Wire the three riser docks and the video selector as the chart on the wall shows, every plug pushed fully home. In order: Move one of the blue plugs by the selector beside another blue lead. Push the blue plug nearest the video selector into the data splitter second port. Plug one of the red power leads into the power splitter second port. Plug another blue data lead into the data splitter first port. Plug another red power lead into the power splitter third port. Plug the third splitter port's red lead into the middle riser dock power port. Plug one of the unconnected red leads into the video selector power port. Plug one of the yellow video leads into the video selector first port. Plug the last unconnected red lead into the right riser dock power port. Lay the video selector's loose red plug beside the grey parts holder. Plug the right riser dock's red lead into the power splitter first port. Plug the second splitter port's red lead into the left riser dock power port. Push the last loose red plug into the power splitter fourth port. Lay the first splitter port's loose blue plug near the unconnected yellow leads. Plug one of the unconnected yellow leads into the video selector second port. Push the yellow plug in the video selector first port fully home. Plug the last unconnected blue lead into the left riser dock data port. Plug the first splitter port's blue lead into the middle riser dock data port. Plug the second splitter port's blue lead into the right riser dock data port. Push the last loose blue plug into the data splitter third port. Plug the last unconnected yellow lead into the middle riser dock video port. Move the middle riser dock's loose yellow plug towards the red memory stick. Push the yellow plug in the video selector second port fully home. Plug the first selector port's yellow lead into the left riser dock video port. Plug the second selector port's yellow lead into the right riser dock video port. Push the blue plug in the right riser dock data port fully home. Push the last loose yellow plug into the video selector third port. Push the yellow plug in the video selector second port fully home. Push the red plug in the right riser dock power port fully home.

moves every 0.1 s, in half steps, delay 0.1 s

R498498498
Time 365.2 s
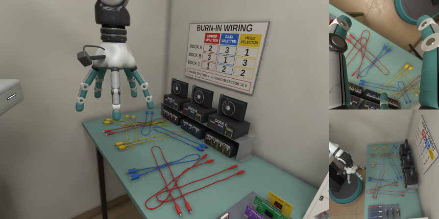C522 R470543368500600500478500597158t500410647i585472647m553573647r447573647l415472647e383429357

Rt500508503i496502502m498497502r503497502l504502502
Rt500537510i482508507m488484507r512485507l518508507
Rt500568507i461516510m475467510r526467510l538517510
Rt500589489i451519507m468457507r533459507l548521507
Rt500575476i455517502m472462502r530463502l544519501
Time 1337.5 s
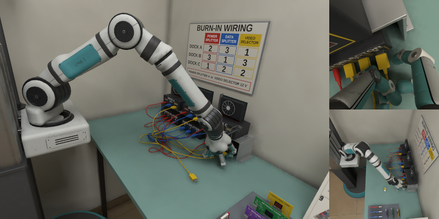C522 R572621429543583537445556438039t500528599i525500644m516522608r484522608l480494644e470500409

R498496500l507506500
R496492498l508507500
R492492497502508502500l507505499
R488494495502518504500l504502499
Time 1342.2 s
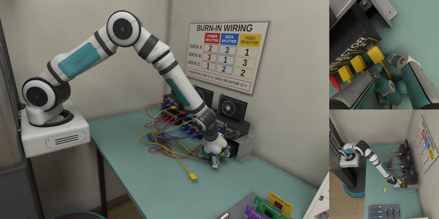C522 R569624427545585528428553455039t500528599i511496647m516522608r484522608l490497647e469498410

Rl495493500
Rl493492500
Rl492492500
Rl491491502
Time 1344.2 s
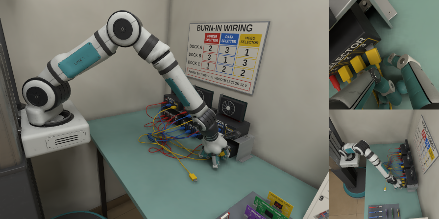C522 R569624427545585528428553456039t500528600i511496647m516522608r484522608l479493648e469498410

hold
Rl513499497
R504500496l513499497
R506500494
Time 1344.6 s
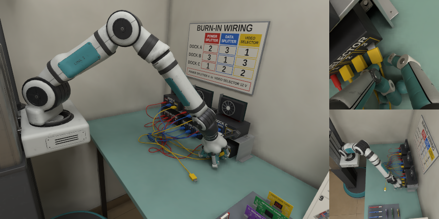C522 R569624427545585529428553455039t500528599i511496647m516522608r484522608l484496650e469498410

R507500491
R509500491
R509502491498502498500
Rl512497495
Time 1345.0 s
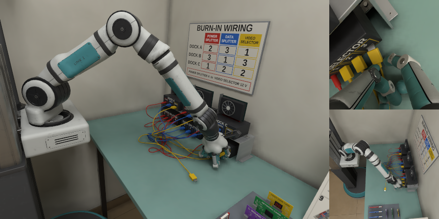C522 R569623427545585529428553455039t500528600i511496647m516522608r484522608l482497651e469498410

hold
hold
hold
hold
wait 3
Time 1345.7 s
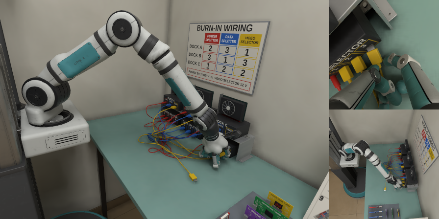C522 R569623426545585529428553455039t500528599i511496647m516522608r484522608l482497651e469498410

hold
hold
hold
hold
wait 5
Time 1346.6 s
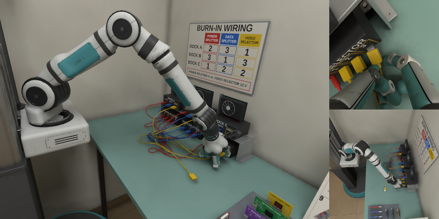C522 R569623426545585529428553455039t500528599i511496647m516522608r484522608l482497650e469498410

hold
hold
hold
hold
hold
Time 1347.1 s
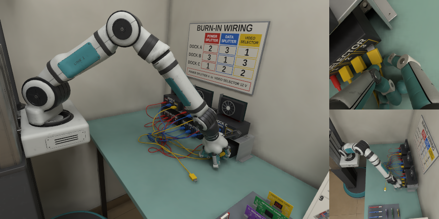C522 R569623426545585529428553455039t500528599i511496647m516522608r484522608l482497650e469498410

hold
hold
hold
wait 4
Rl507500497
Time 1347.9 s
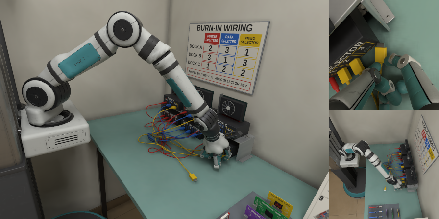C522 R570624426545585528428553456039t500528600i512497647m516522608r484522608l488494648e470499410

Ri498499499l508500497
R498500500i496499498l509500497
Ri495499497l510500497
Ri493499497l510500496
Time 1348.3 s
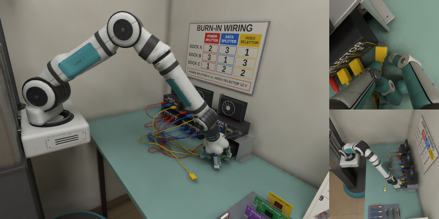C522 R570624426545585528428553456039t500528599i513496647m516522608r484522608l491493648e470499410

Ri491499496
hold
hold
R496496498
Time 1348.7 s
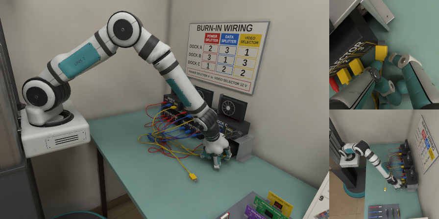C522 R570624426545585528428553456039t500528600i513496647m516522608r484522608l492492649e470499410

R494490494500498500500
R487490487502486502500
R481492483504476502500i499500500
R487496487502482500500i503501501
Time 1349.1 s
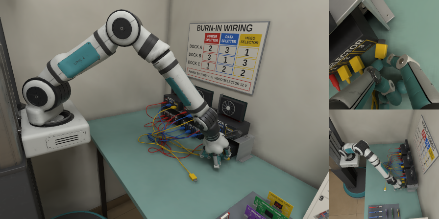C522 R568623424543585532431553451039t500528599i508496645m516522608r484522608l496492647e469498407

hold
R496498500
hold
R498498498i509496500l489503502
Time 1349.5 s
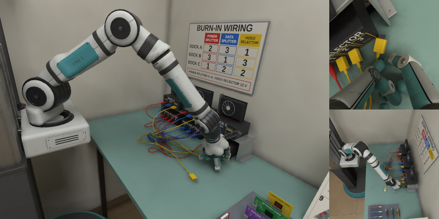C522 R567622423541585534434553448039t500528599i512497647m516522608r484522608l498493645e469498407

hold
Ri509496500l489502501
Ri506498500l490499501
Rl491498500
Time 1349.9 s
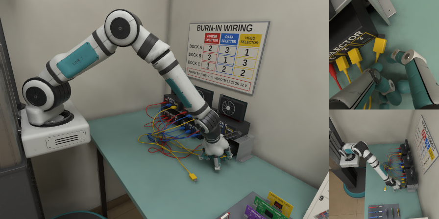C522 R567622423541585534434553448039t500528600i521493646m516522608r484522608l488496647e469498407

Rl491497500
Rl493498500
hold
hold
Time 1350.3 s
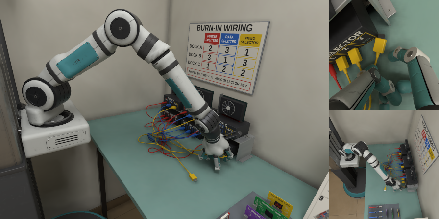C522 R567622423541585534434553448039t500528599i523492646m516522608r484522608l478493647e469498407

hold
R498498506
R501498514
R501502516
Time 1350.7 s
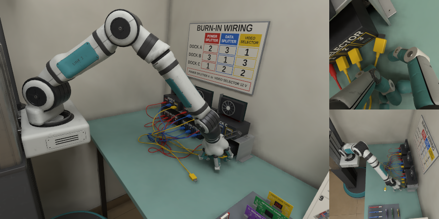C522 R567622424541585534434553448039t500528600i523492646m516522608r484522608l477493647e469498407

R501506514
R501510510
R498510502
R497506488
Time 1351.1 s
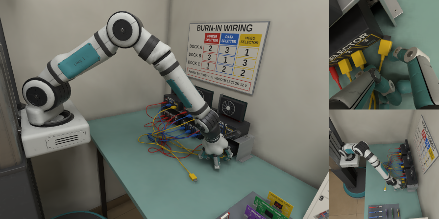C522 R568624427541585534434553448039t500528599i523492646m516522608r484522608l477493647e470499408

R494500478
R494500474i500501501
R496500476l501501499
R497498484i501501501l501502499
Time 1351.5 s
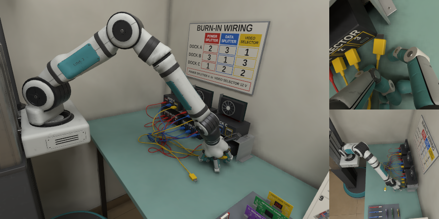C522 R567625422541584534434554448039t500528600i522492646m516522608r484522608l476492647e470499406

R498498494500500502500i503502501l502503499
Ri504503501l501501500
R498500500i505504501l500499500
R498500500i506505501
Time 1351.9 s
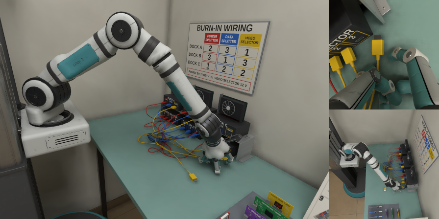C522 R567625421540585535433553448039t500528599i522492647m516522608r484522608l477494646e470499405

Ri506505501
Ri507506501
hold
R500500494i506505501
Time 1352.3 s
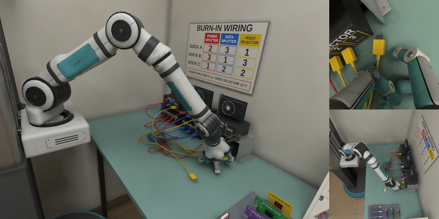C522 R567625421541585534433553448039t500528600i524493646m516522608r484522608l477493646e470499406

R503502488i505504501
R505502486i504503501
R505500484i504501502
R501494490i504500503
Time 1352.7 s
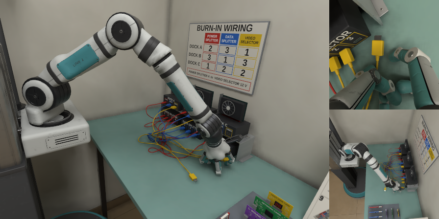C522 R568625419540585534433553448039t500528599i523494646m516522608r484522608l477492646e470500404

R498484498i504499503
R498482506500506500500i501498502
R503488510500516502500i497499499
R505492512500520502500
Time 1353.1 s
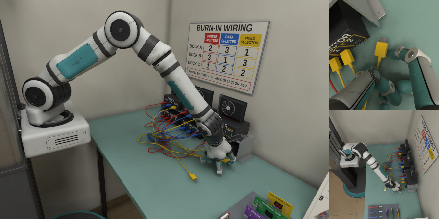C522 R568622419541585533431553450039t500528599i527492649m516522608r484522608l477492646e469498405

R505494512500520502500i497500498
R505494512498522504500
R505494512498522504500
R503494510500514502500
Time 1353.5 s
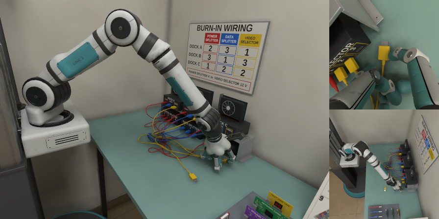C522 R570622421544586526423551462039t500528600i523492647m516522608r484522608l477492646e469497409

R500496502500506500500
hold
hold
R498498500500512500500
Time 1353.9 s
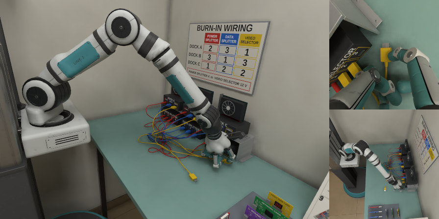C522 R571621422545586524421550466039t500528599i523492647m516522608r484522608l477492646e468497409

R500498500502522500500
R500498502502526500500
R500498502502526500500
R500498500502526500500
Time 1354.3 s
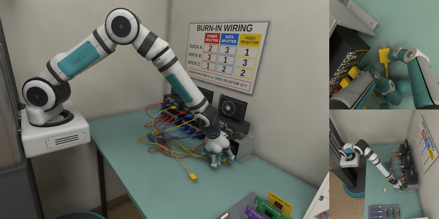C522 R571621422548586517416551479039t500528600i523492647m516522608r484522608l477492646e468496412

R500500500502526500500
R500500500502526500500
R500500500502524500500
R498504498502516500500
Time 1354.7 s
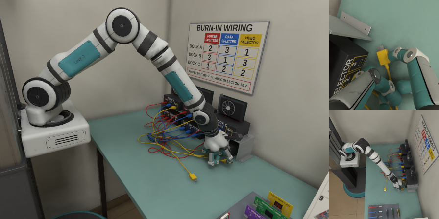C522 R572622422550586509414551497039t500528599i523492647m516522608r484522608l477492646e467496414

R498510500
R498510500
R498508500
R498504498
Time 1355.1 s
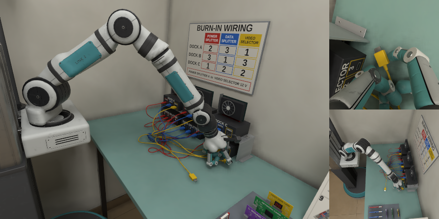C522 R572624422551586508414551501039t500528600i523492647m516522608r484522608l477492646e468497414

hold
hold
hold
R498498500498496500500
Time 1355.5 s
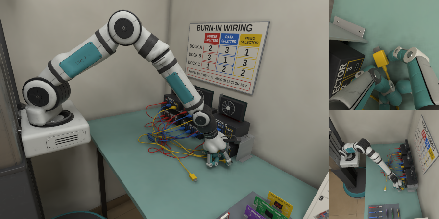C522 R572624422551586508414551501039t500528599i523492647m516522608r484522608l477492646e469497414

R498498500494492498500
hold
hold
hold
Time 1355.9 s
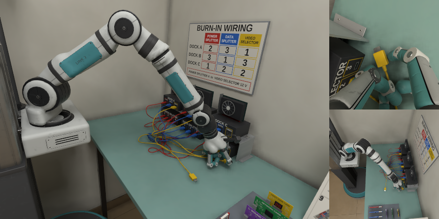C522 R572624422551586507414551497039t500528600i523492647m516522608r484522608l477492646e469497414

Ri494502500l506502500
hold
hold
hold
hold
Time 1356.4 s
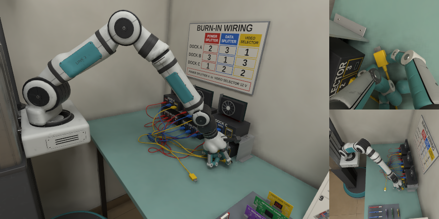C522 R572624422551586507414551497039t500528599i518494647m516522608r484522608l482494647e469497414

Rl502501500
Ri498501499
Ri498501498l503501500
Ri497501498l503501499
hold
Ri497500498l503501498
